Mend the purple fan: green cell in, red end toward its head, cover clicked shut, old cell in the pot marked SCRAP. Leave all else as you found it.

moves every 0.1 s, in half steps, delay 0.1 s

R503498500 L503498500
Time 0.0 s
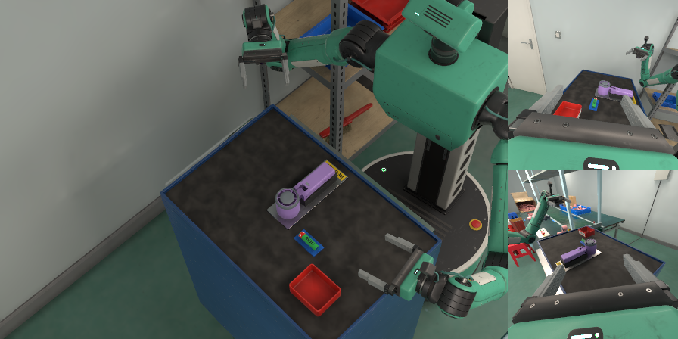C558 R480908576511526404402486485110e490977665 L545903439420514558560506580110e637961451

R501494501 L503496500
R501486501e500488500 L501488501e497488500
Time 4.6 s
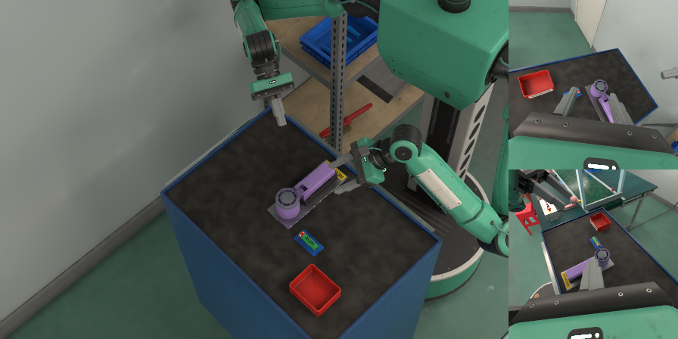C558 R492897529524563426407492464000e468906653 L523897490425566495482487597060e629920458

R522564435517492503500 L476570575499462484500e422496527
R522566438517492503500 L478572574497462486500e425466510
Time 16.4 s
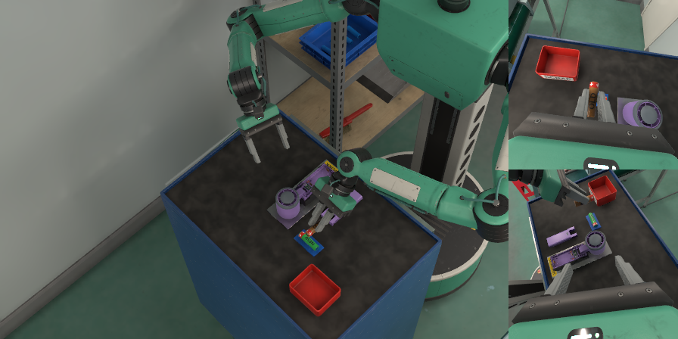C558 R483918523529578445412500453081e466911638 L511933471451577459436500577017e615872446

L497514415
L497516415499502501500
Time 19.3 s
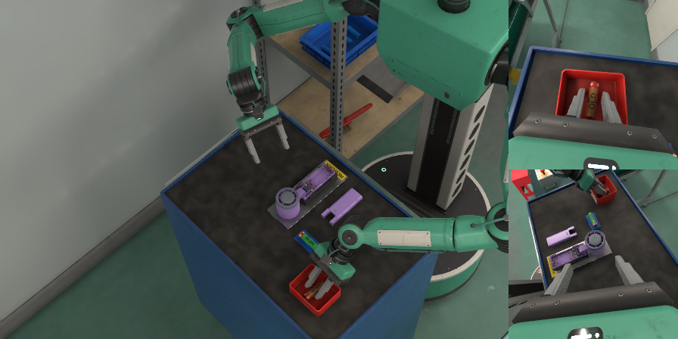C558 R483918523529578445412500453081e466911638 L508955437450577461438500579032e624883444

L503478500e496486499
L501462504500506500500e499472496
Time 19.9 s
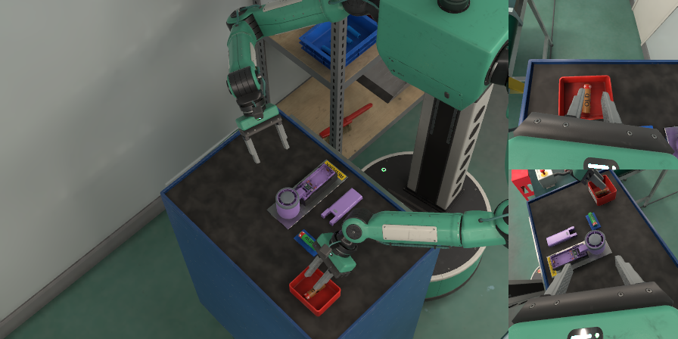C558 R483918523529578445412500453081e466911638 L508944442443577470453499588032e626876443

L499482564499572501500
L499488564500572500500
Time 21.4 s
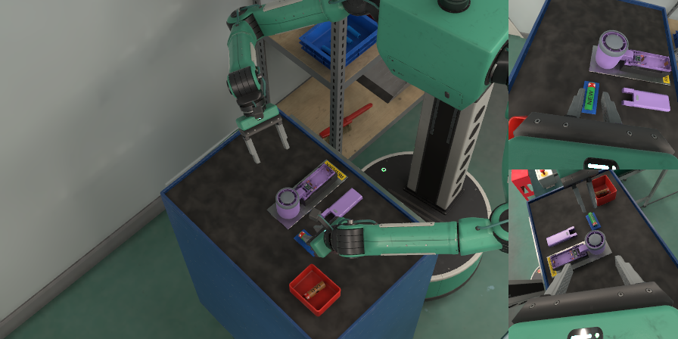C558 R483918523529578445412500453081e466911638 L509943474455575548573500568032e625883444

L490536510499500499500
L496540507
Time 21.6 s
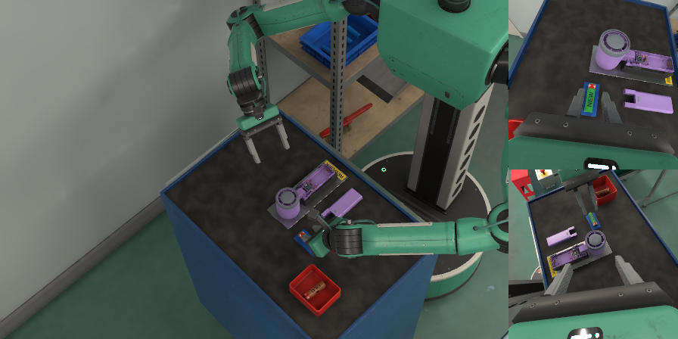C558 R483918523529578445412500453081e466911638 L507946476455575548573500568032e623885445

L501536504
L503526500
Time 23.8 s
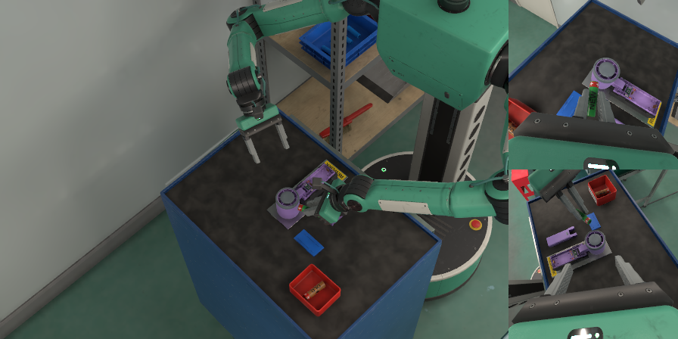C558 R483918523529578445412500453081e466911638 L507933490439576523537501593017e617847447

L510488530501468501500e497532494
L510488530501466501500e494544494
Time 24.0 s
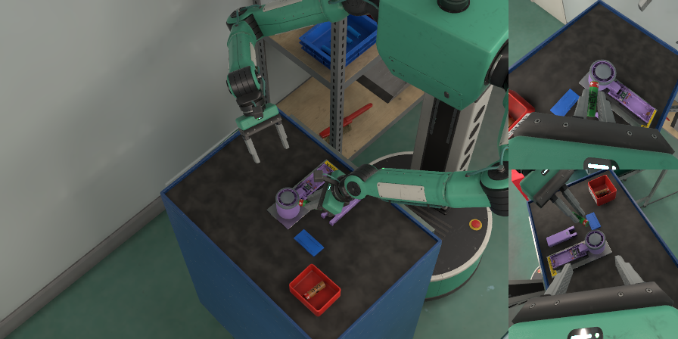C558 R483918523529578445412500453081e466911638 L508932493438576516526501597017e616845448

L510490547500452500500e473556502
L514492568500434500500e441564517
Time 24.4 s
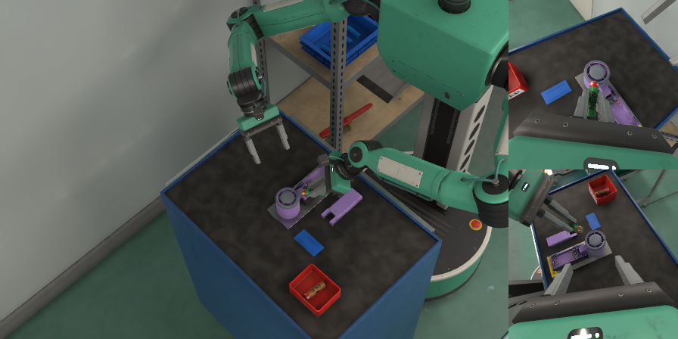C558 R483918522529578445412500453081e466912638 L510931503436576494491500600017e610856448

Re501502496 L522530578499422501500e376564577
L523552568500430500500e390574583
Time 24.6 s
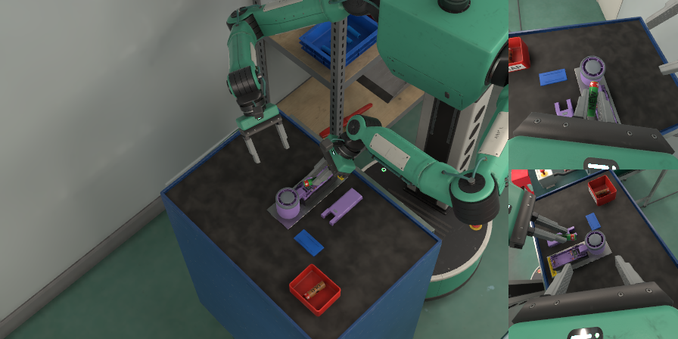C558 R483917523529578445412500453081e466911638 L512931512440576475462500593017e598862454

L519550547500454500500
L513542524500478500500
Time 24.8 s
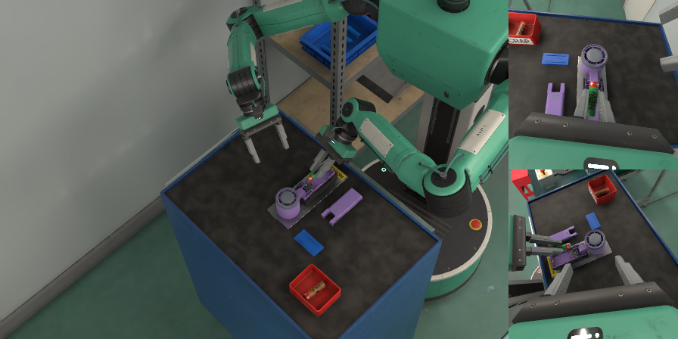C558 R483918523529578445412500453081e466912638 L514937519448576460439500580017e586870463

L509524506500492500500
hold
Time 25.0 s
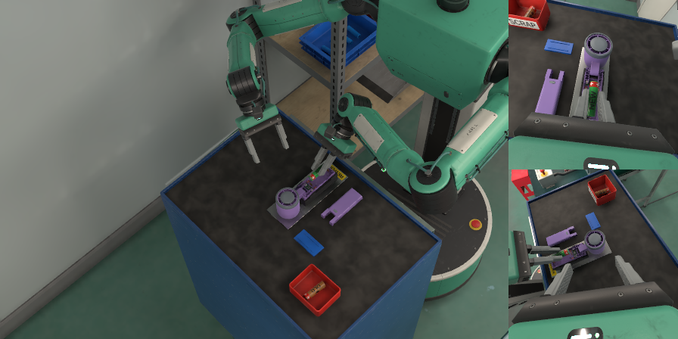C558 R483918523529578445412500453081e466912638 L515941522452576455432501574017e582874467

hold
hold
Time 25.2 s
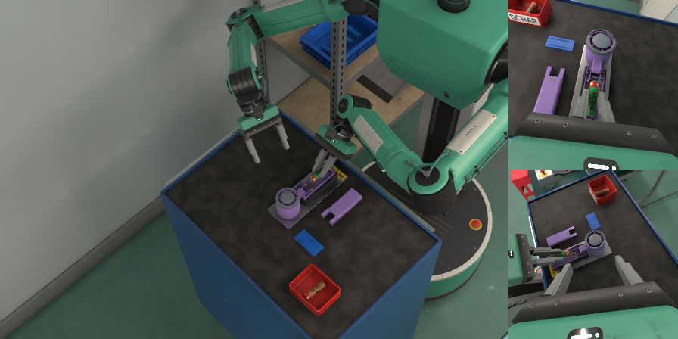C558 R483918522529578445412500453081e466912638 L515943522453576455431500573017e581875467

hold
hold
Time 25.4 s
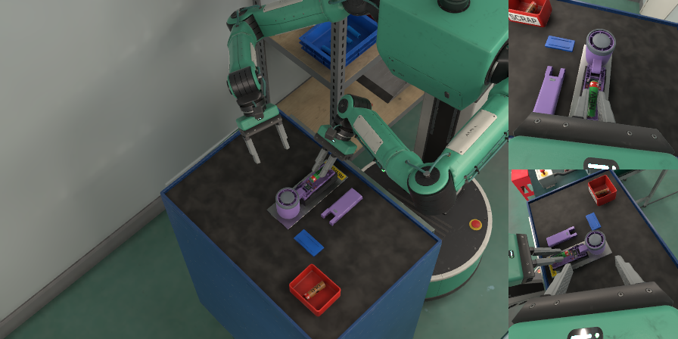C558 R483918523529578445412500453081e466912638 L515943522453576455431501573017e581875467

L503502500494500506500
L503506503489500511500
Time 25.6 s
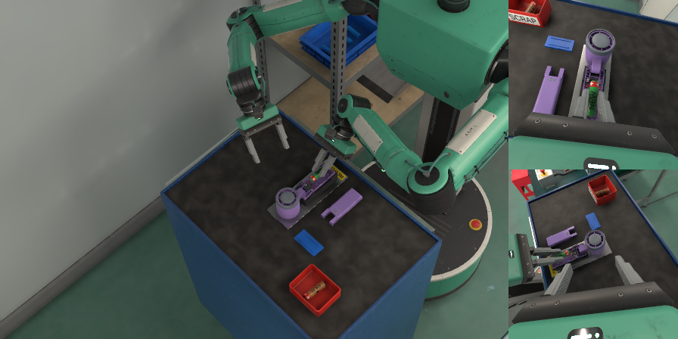C558 R483918523529578445412500453081e466912638 L515943522453576455432501573017e581875467

L503508503490500510500
L503506503494500506500
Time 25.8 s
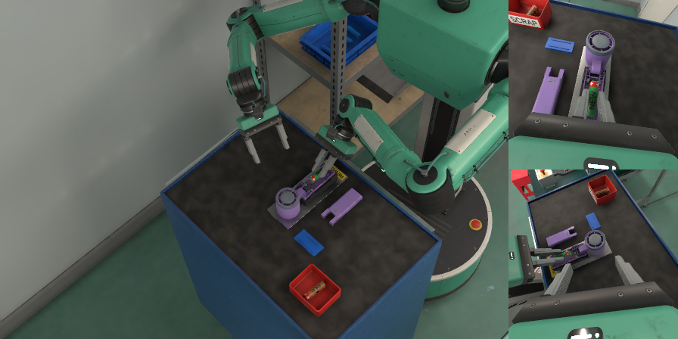C558 R483918523529578445412500453081e466912638 L515943522450572452432501573017e580876468

L504504501
L507502501
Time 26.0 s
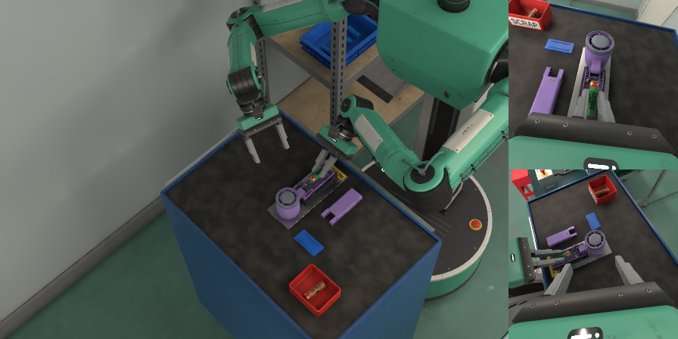C558 R483918523529578445412500453081e466912638 L515944522448570450431501573017e579877469

L507504501504500496500
L503508500508500491500
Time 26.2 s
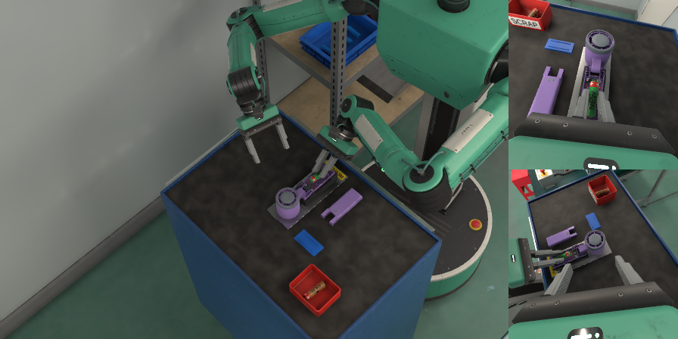C558 R483918523529578445412500453081e466912638 L515945522448570450431501573017e579877469

L500510500508500491500
L501508499506500494500
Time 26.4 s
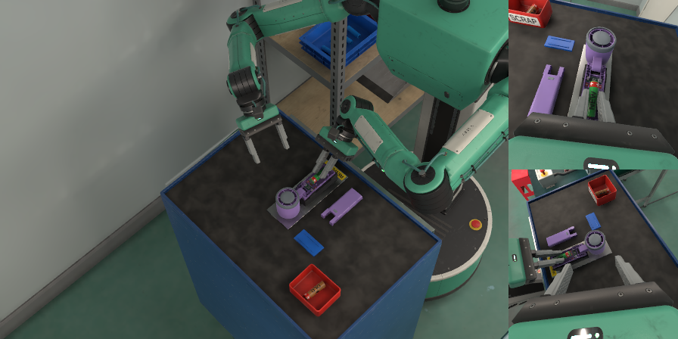C558 R483918523529578445412500453081e466912638 L516946522451573452431501573017e580878469

L501506499504500496500
hold
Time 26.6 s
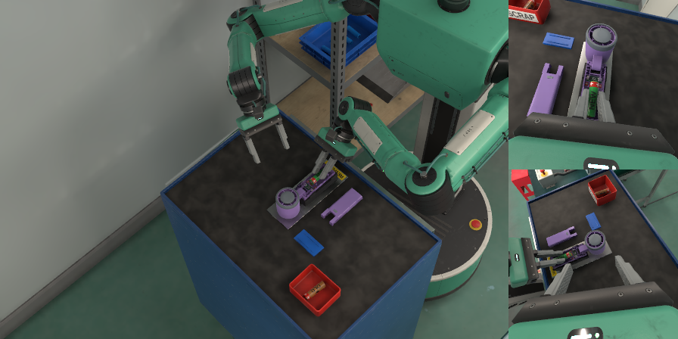C558 R483918523529578445412500453081e466912638 L515946522452575454432501573017e581878468

hold
L503498500500500500500
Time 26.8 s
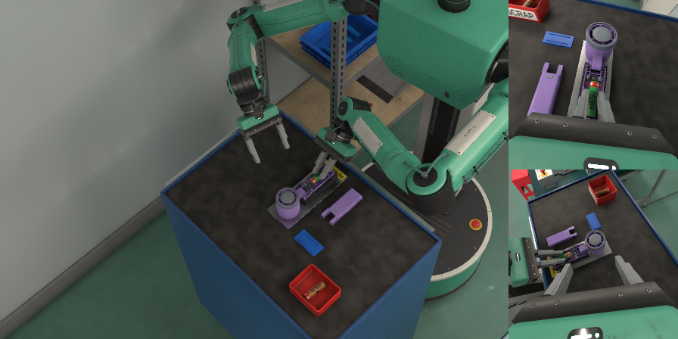C558 R483918523529578445412500453081e466912638 L515946522453575454432501573017e581878468

hold
hold
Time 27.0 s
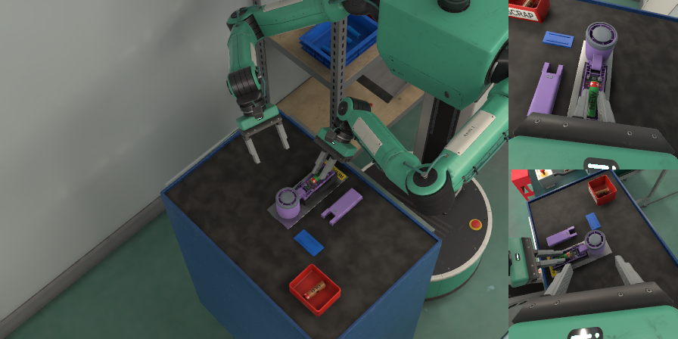C558 R483918523529578445412500453081e466912638 L515946522453575454432501573017e581878468

hold
L503498500500500500510
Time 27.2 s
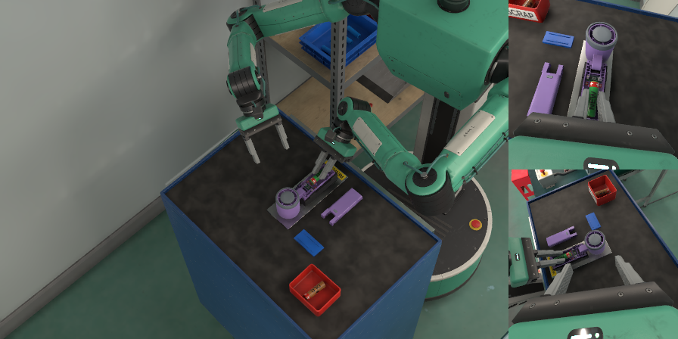C558 R483918523529578445412500453081e466912638 L515946522453575454432501573017e581878468

L503498500500500500507
hold
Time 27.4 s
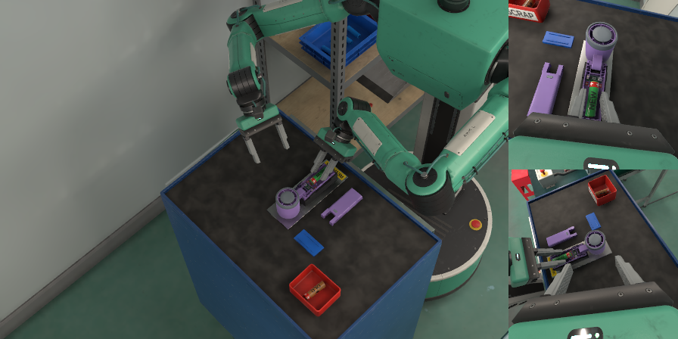C558 R483918523529578445412500453081e466912638 L515946522453576454432501573025e581878468

L503488500
L503474500
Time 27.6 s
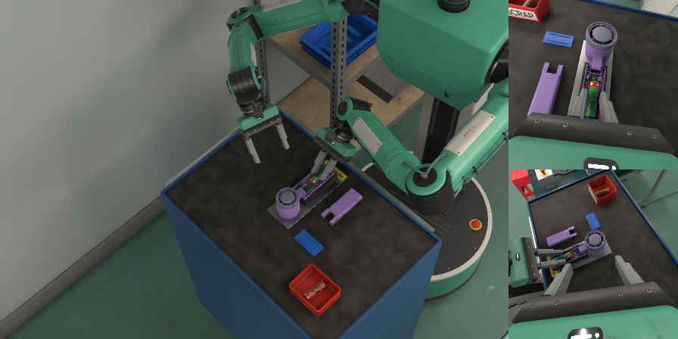C558 R483918523529578445412500453081e466912638 L515946522453576455432501573024e581878468

L503476500
hold
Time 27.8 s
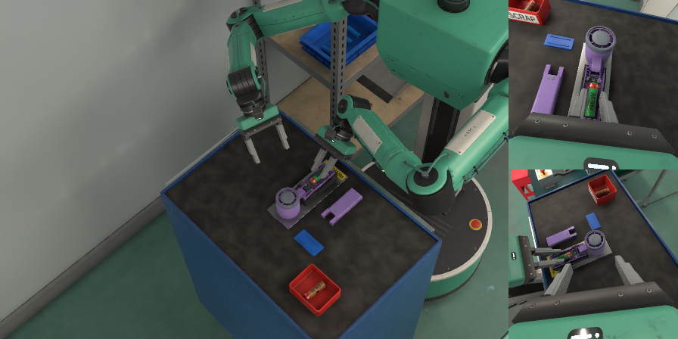C558 R483918523529578445412500453081e466912638 L515943522453576455432501573024e581877468

L503498500
L503498500501500501476
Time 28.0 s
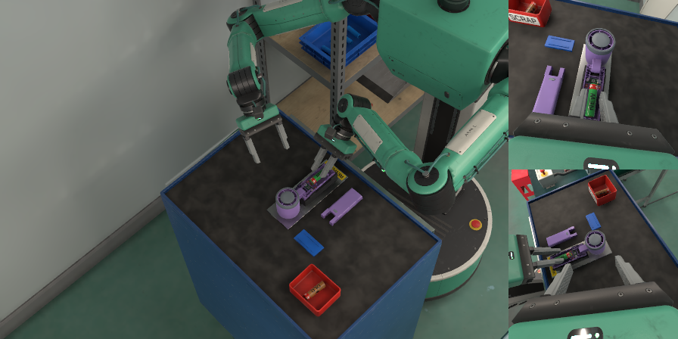C558 R483918523529578445412500453081e466912638 L515943522453576454432501573024e581876468

hold
hold
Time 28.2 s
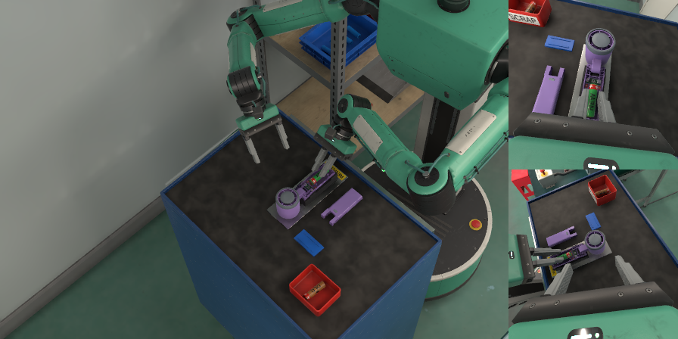C558 R483918523529578445412500453081e466912638 L515943522453576455432501573007e581876467

hold
hold
L503506500
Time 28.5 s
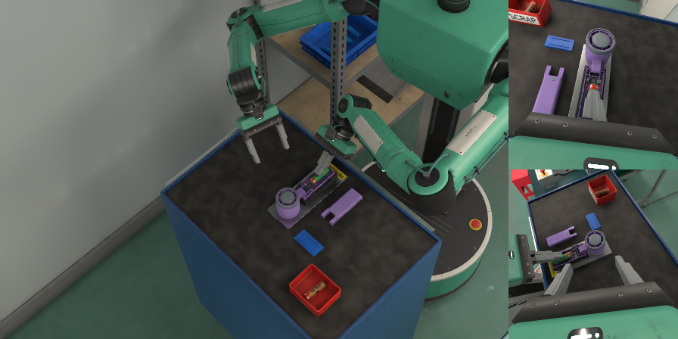C558 R483918523529578445412500453081e466912638 L515943522452576455432500573000e581876467

L503514500
L503518500
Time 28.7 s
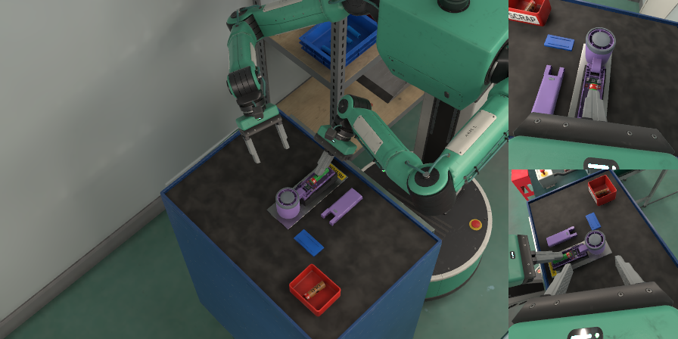C558 R483918523529578445412500453081e466912638 L515944522453576455432500573000e581877467

L503520500
L503520500
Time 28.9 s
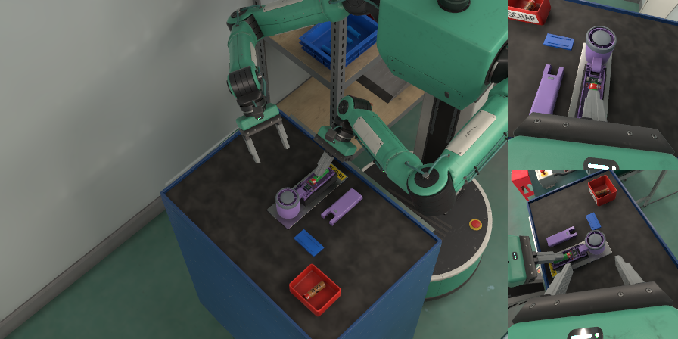C558 R483918523529578445412500453081e466912638 L515945522452575455431500573000e581878467

hold
hold
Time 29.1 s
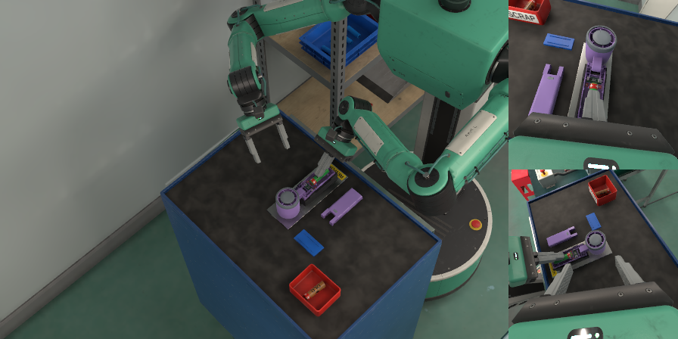C558 R483918523529578445412500453081e466912638 L515945522452575454431500573000e581878468

L503504500
L504492499
L513478490
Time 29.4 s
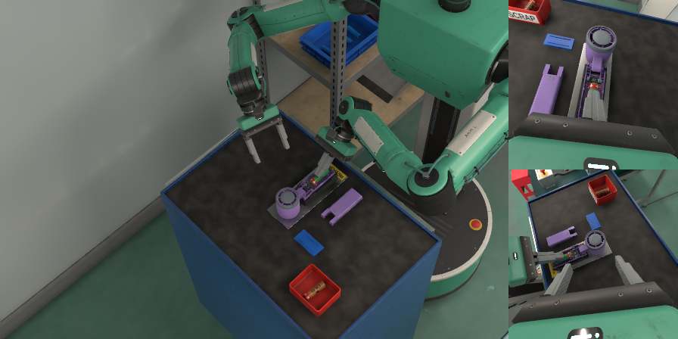C558 R483918523529578445412500453081e466912638 L515945522452575454431500573000e581878468

L527470479501500499540e523476477
L548480460501500499540e544474459
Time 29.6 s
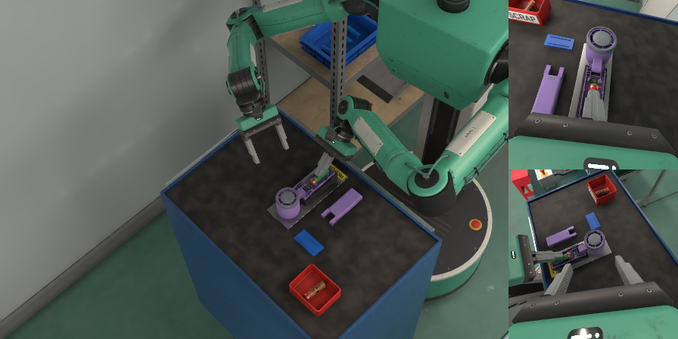C558 R483918523530578445412500453081e466912638 L516943521453575455432501573000e582877466

L565494443501500499540e565484446
L568508437503500497528e573494446
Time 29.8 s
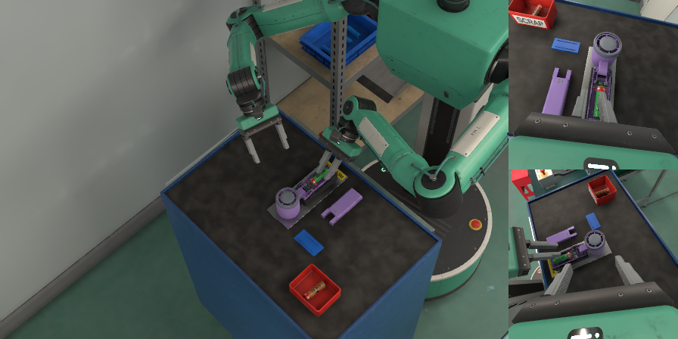C558 R483918523529578445412500453081e466911638 L520941518453576455432501573032e586874463

L562516443e569496453
L545518460501500499500
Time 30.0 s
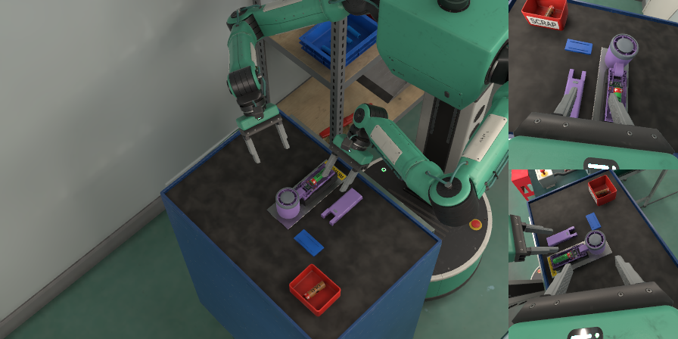C558 R483918523529578445412500453081e466911638 L527942511453577456432500573060e594873456

L527516479
L513508493
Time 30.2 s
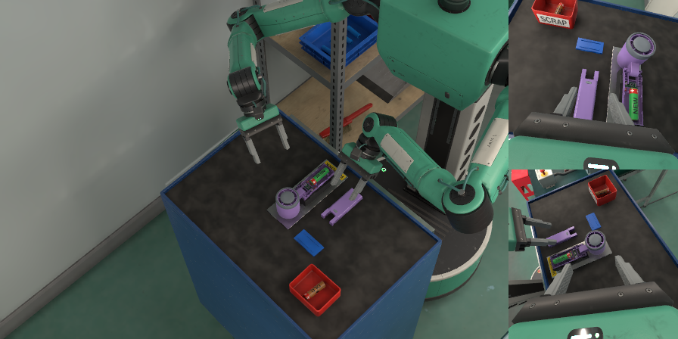C558 R483918522529578445412500453081e466912638 L532944506454577457432500573060e600873453

L506502500
hold
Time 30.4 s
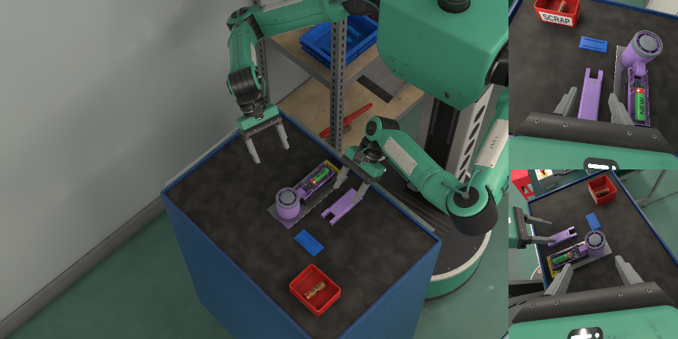C558 R483918523529578445412500453081e466912638 L534945505454577457432500573060e602874452

hold
L497504494
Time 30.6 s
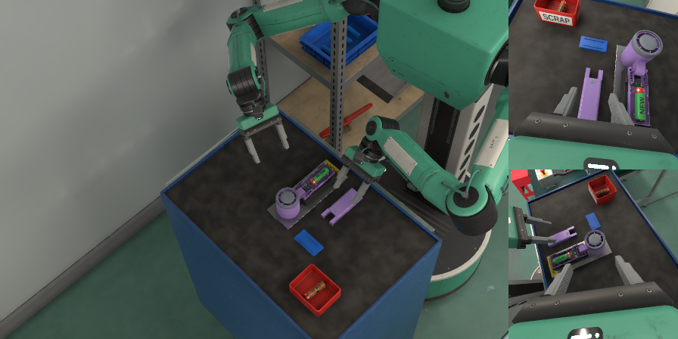C558 R483918523529578445412500453081e466912638 L534945505454577457432500573060e602874452

L490512487
L486526483
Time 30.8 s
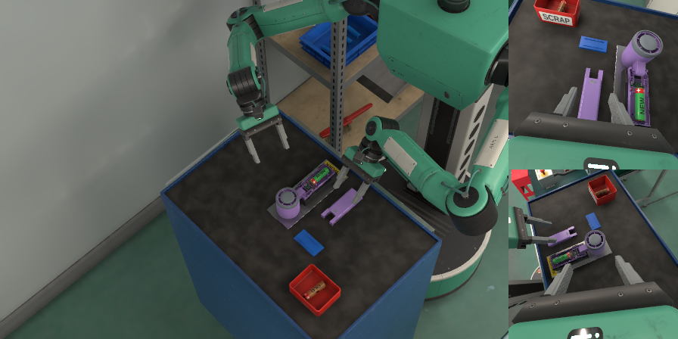C558 R483918523529578445412500453081e466912638 L533945505454577456432500573060e602874452

L487538482
L494538489e501518501
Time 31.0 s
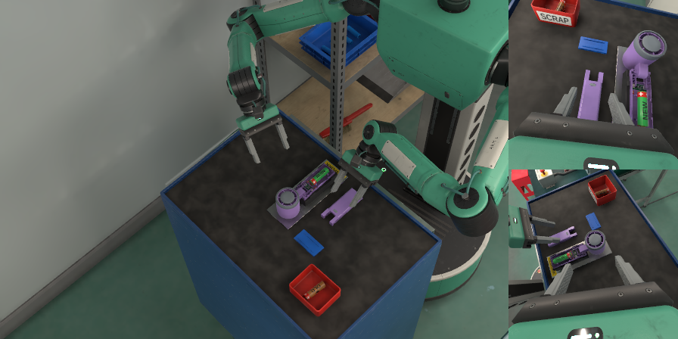C558 R483918523529578445412500453081e466912638 L531948503454577456432500573060e602875452

L499530496e499512501
L501522501
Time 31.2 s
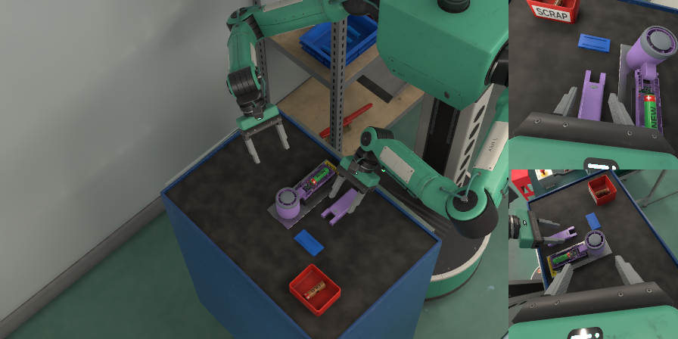C558 R483918523529578445412500453081e466912638 L530953501454577456432501573060e602878452

L503518503
L503508500
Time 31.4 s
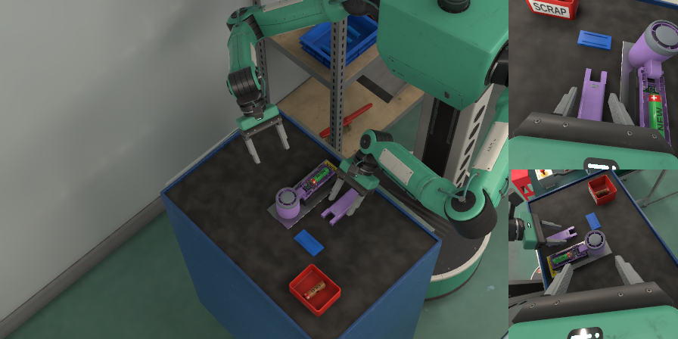C558 R483918523529578445412500453081e466912638 L530955501454577456432501573060e602879453

L503502500
hold
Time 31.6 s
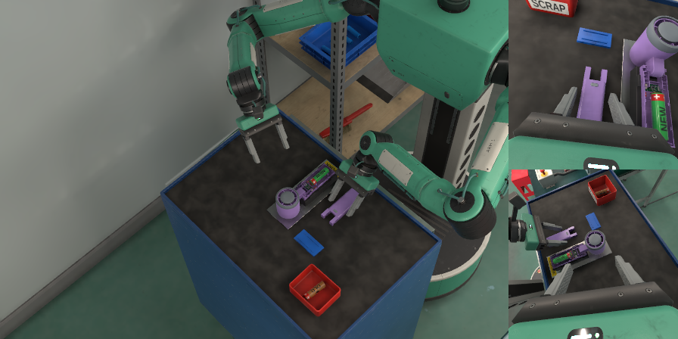C558 R483918523529578445412500453081e466912638 L530957501454577456432500573060e602880453

L504500501501500501460
L503498500501500501460
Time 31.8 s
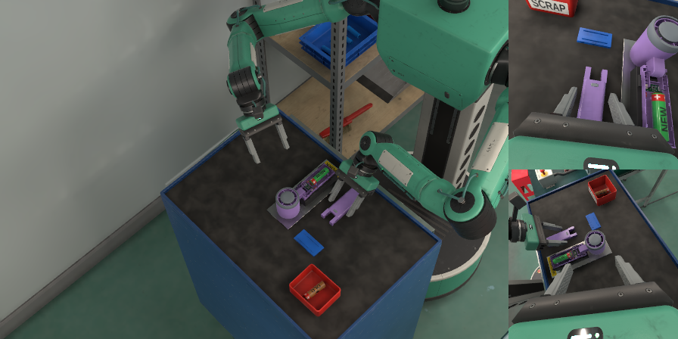C558 R483918523529578445412500453081e466912638 L530957501454577456432500573060e602880453

L503498500500500500460
L503498500500500500490
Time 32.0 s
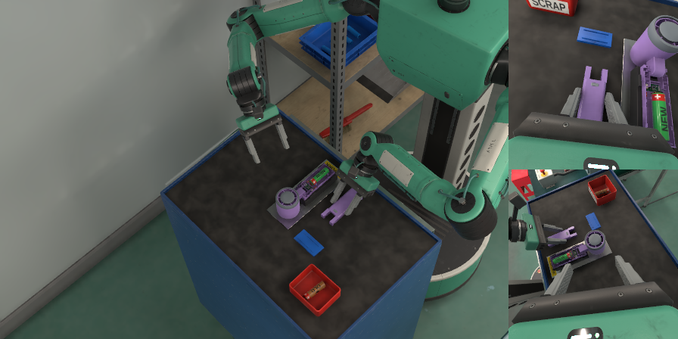C558 R483918523529578445412500453081e466912638 L530957501454577457432500573043e602880452

L503498500500500500490
L503498500500500500490
hold
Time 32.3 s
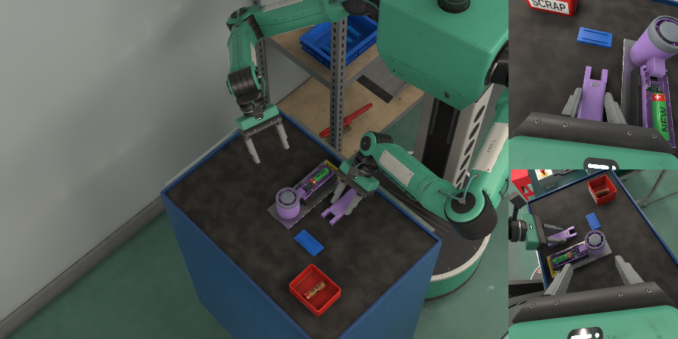C558 R483918523529578445412500453081e466912638 L530957501454578457432500573043e602880452

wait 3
L503486503
L503472503
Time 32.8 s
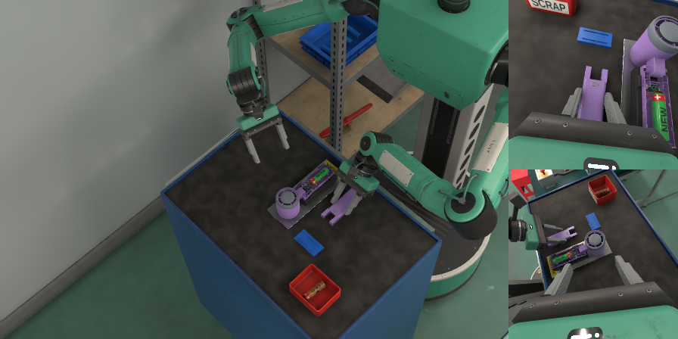C558 R483918523529578445412500453081e466912638 L530957501454578457432500573043e602880452

L497448506
L489430511e487454501
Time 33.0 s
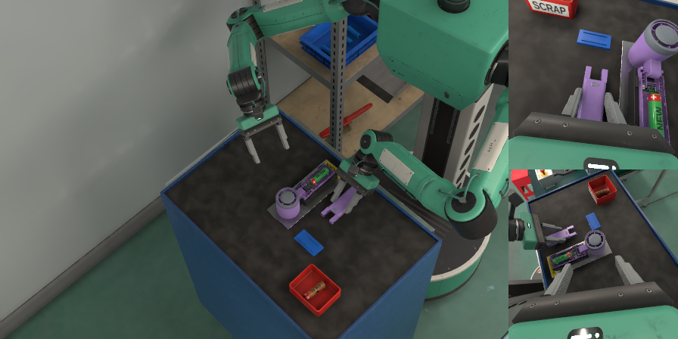C558 R483918523529578445412500453081e466912638 L530954501454578457432500573043e602879452

L475420523
L461424537
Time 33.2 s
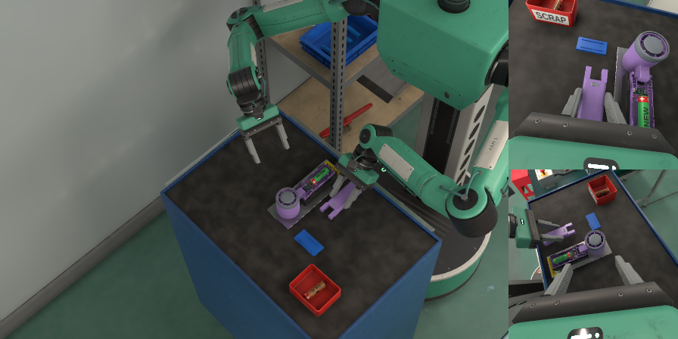C558 R483918523529578445412500453081e466912638 L529947502454578457432500573043e601874452

L448442550
L439464555e434490547
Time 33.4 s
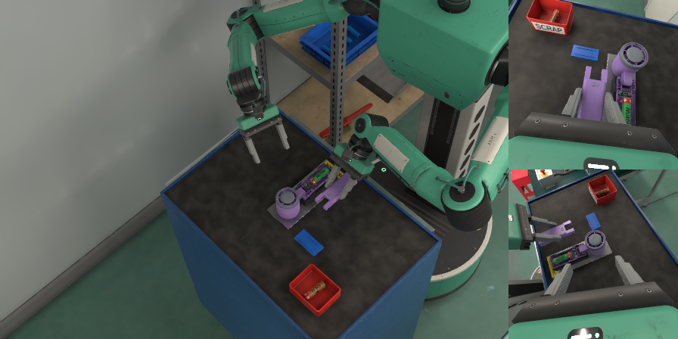C558 R483918523529578445412500453081e466912638 L525939506454578457432500573043e597870454

L444498551e438508548
L458524543e452520540
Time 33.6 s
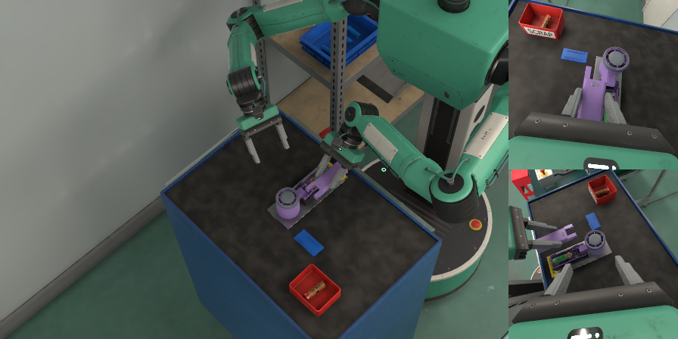C558 R483918523529578445412500453081e466911638 L518935512454578457432500573043e590869459

L477534526
L492526509
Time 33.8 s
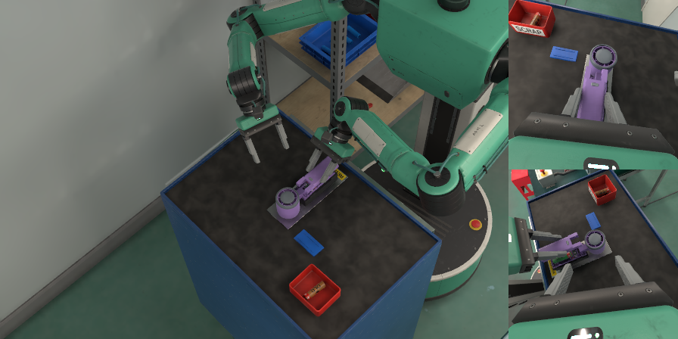C558 R483918523529578445412500453081e466911638 L513938517454578457432500573043e584871464

L501516501
hold
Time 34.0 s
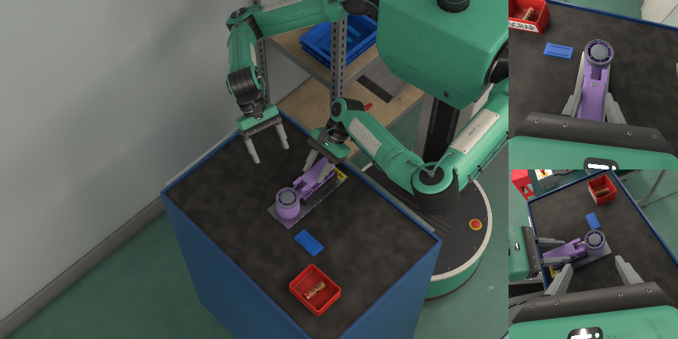C558 R483918523529578445412500453081e466912638 L511941518454578457432500573043e583873465

hold
hold
